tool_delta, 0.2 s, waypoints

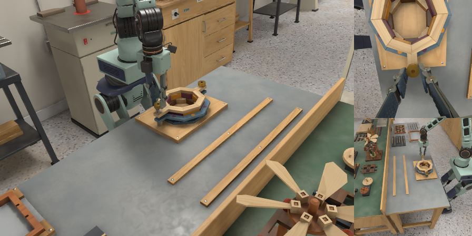R -96 540 902, -1 100 0, 85 1 -52, 29. Base. Camera 662, -3 56 83, 100 5 0

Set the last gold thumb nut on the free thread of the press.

R500499499500500500488 B500500500
